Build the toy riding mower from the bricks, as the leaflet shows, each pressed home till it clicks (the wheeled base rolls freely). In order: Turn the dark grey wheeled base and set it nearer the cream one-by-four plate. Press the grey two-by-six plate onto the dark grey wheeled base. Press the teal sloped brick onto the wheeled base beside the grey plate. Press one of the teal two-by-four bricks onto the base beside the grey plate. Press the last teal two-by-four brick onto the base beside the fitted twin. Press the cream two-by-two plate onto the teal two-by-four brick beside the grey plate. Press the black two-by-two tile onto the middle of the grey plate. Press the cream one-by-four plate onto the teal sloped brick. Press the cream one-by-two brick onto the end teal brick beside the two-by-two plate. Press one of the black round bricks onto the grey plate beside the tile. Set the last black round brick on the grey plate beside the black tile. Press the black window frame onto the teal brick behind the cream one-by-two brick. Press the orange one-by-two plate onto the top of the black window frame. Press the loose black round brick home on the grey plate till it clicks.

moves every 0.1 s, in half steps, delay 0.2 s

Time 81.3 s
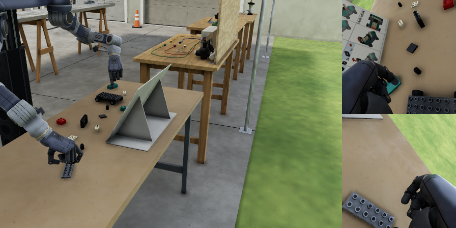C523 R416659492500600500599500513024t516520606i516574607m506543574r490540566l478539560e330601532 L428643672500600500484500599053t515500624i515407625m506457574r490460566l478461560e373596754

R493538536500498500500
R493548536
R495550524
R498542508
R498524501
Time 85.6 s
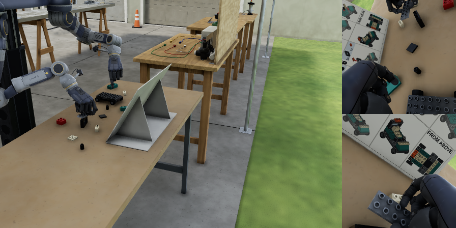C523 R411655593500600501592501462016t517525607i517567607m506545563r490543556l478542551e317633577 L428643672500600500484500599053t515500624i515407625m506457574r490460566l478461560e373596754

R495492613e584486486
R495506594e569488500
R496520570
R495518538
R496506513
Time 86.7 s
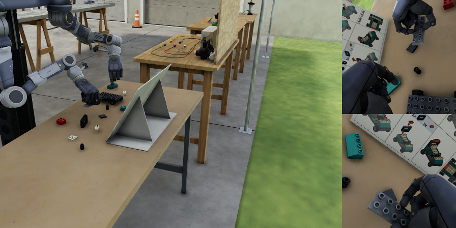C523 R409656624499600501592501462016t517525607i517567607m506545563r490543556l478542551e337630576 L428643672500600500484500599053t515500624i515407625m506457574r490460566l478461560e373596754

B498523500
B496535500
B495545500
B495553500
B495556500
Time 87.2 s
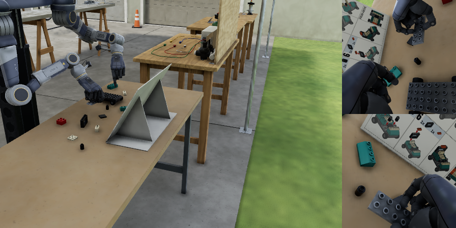C523 R412656634500600501593501462016t517525607i517567607m506545563r490543556l478542551e339631584 L431643682500600500484500599053t515500624i515407625m506457574r490460566l478461560e376596763

B494557500
B494554500
B495549500
B496540501
B497530500
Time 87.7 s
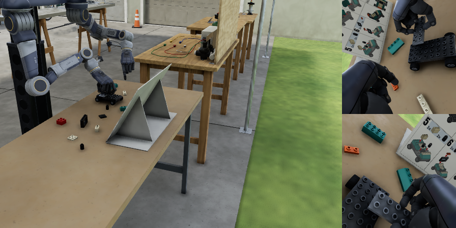C523 R422656664499600501593501462016t517525607i517567607m506545563r490543556l478542551e348630613 L440643712500600499484501599053t515500624i515407625m506457574r490460566l478461560e385596792

B498518500
hold
hold
R495508490 B500500500
R497518489500502500500
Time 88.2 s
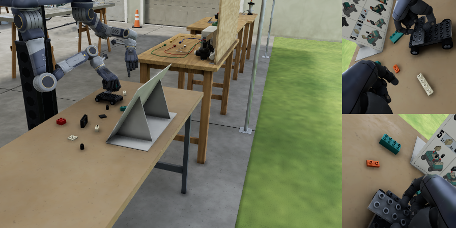C523 R425656675499600501593501462016t517525607i517567607m506545563r490543556l478542551e352631627 L443643723500600499484501599053t515500624i515407625m506457574r490460566l478461560e389596805

R499522496500502500500
R498522499
R497514497
R497504497
Rt500512495r500501500
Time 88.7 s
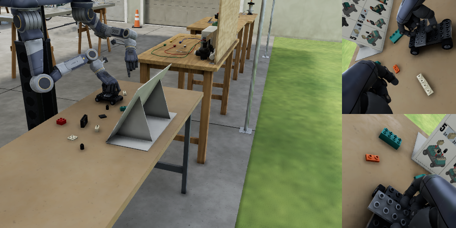C523 R425661673499600501592501461016t517525607i517567607m506545563r490543556l478542551e348632628 L443643723500600499483501599053t515500624i515407625m506457574r490460566l478461560e389596805

hold
hold
hold
R499498498
R497498495
hold
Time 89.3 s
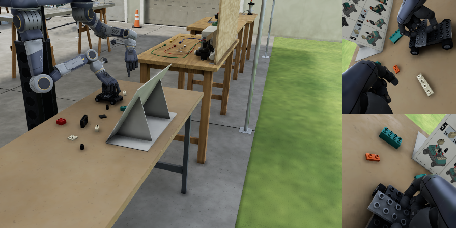C523 R425661673499600501592501461016t517525607i517567608m506545563r490543556l478542551e347632628 L443643723500600500484500599053t515500624i515407625m506457574r490460566l478461560e389596805

R498500499
hold
hold
R498500501502502499500
R499500504507502498500
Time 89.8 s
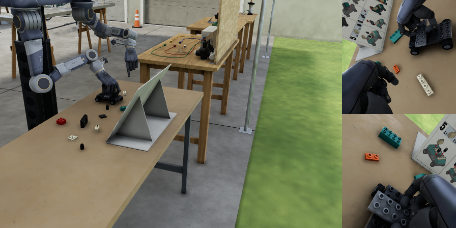C523 R425661672499600501592501461016t517525607i517567608m506545563r490543556l478542551e347632628 L443643723500600500484500599053t515500624i515407625m506457574r490460566l478461560e389596805

R499500502
hold
R498504499
R498506499
R498508499
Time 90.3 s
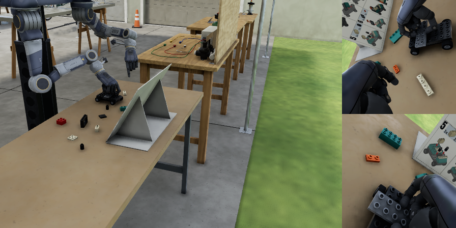C523 R425662673500600504592501461016t517525607i517567608m506545563r490543556l478542551e346632628 L443643723500600500484500599053t515500624i515407625m506457574r490460566l478461560e389596805

R498510499
hold
R496508499
hold
hold
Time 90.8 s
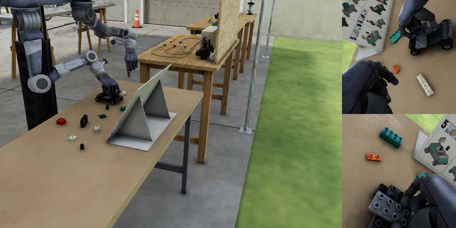C523 R425663673501600504592501460016t517525606i517567607m506545563r490543556l478542551e345632629 L443643723500600500484500599053t515500624i515407625m506457574r490460566l478461560e389596805

hold
hold
R498504499t500509497i501491497
R498500499500502500500t500503499i500497499
R498498499t500499500i500501500
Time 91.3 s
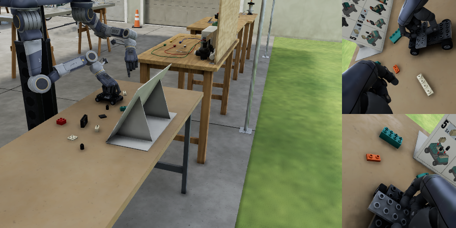C523 R425663673501600504592501461016t517525606i517567607m506545563r490543556l478542551e345633629 L443643723500600500484500599053t515500624i515407625m506457574r490460566l478461560e389596805

R498494499t500497500i500502500
R498484499t500496501i500504500
R496476499t500496500
R496482499t500498500i500503500m500499505r500500503l500500502
R498494499m500499506r500498506l501498505
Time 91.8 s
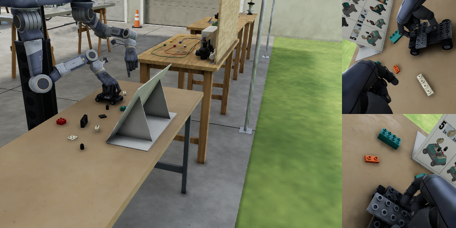C523 R425661673501600504591501460020t516522607i517570608m506545563r490543556l478542551e346632629 L443643723500600500484500599053t515500624i515407625m506457574r490460566l478461560e389596805

Rm500501507r500499504l500499503
Rm500500506r500498505l501498505
Rt501505500i500496500m500500506r500498505l501499505
R496498499496498501500t501512500i501488500
R496498499492498500500i501488500
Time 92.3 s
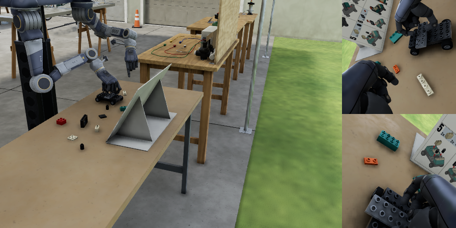C523 R425659673501600504592501460022t517521607i517572608m506544571r490541562l478540556e347632628 L443643723500600500484500599053t515500624i515407625m506457574r490460566l478461560e389596805

R496500499494500500500t500509499i501489500r500500501
hold
Rt500503500
Rt500498500i500497499
Rt501503497i502491495m500500498r500501498l500500498
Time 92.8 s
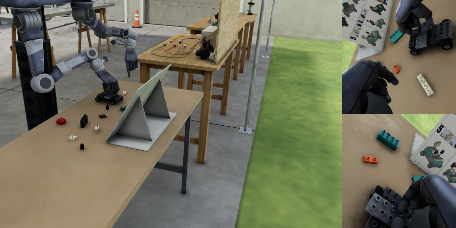C523 R425659673500600500592500460002t517534606i518558608m506544574r490540566l479539560e349632628 L443643723500600500484500599053t515500624i515407625m506457574r490460566l478461560e389596805

Rt500502500i500501500m500500501r500501500l500499500
R498504499t501506497i501495497m500500499r500500499l500500499
R498508499t500500502i499505503m500500501r500500501l500500501
R498512499e497500497
R498514499i499504502r500500501
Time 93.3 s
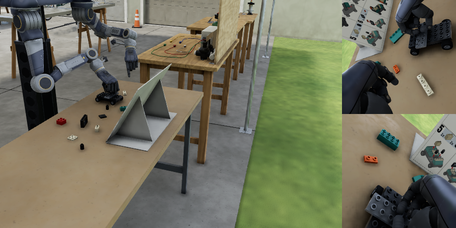C523 R425660673500600500592500460000t518538605i519554606m506543574r490540565l478539559e349632628 L443643723500600500484500599053t515500624i515407625m506457574r490460566l478461560e389596805

R496518499i499503502
R496522499t499498501i499504502
R496526499t499498502i499504503
R494530498t499497503
R494532500t499498502
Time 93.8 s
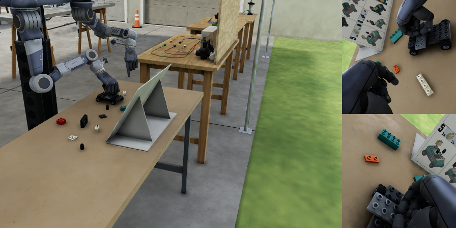C523 R425661673502600501592499460000t518538604i519556605m506544574r490540566l478539560e348632628 L443643723500600500483500599053t515500624i515407625m506457574r490460566l478461560e389596805

R494536500t500502500i500500502m500500499r500500499l501500499
Rt500506498i500496500m500500497r500500497l501500497
R493532502t501510496i501492498
R493510502t501512495i501490498m500500497r500500497
R494488500t501508498m500500497r500500497l501500497
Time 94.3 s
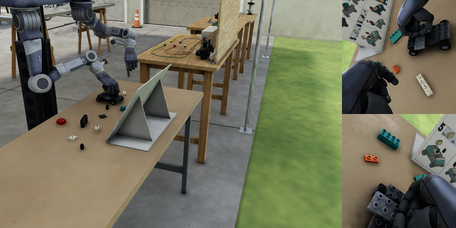C523 R426662673503600501592498460000t518540602i520554602m506544572r490540564l479539558e346632628 L443643723500600500484501599053t515500624i515407625m506457574r490460566l478461560e389596805

R496484499t501508498i501493499m500500497
Rt499495503i499505503m500499503r500500502l500500502
Ri499505503l500499503
hold
Rt500497501m500501502r500500502l500500502
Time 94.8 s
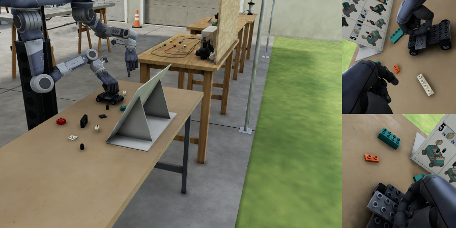C523 R425661673500600500592500460000t518540605i519554606m506543571r490540562l479539556e348632628 L443643723500600500484500599053t515500624i515407625m506457574r490460566l478461560e389596805

Rr500500502
Rt500494500i499506500m500501501
Rt500493500i499507500
hold
hold
R498498499
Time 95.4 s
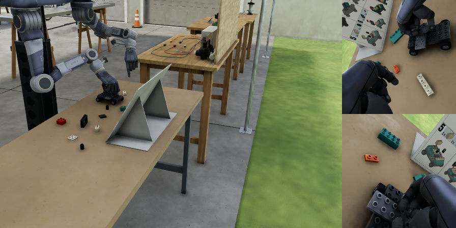C523 R425661673500600500592500460007t517531606i518563608m506544574r490540566l479539559e348632628 L443643723500600500484500599053t515500624i515407625m506457574r490460566l478461560e389596805

hold
R497490497500498500500 L498498491500496500500
R491472487500494500500 L498500464500484500500
R485460473500490500500 L499502441500474500500
R477466460500484500500e426516536 L499502435500466500500
R473474450502480501500e385522597 L498502439501464498500
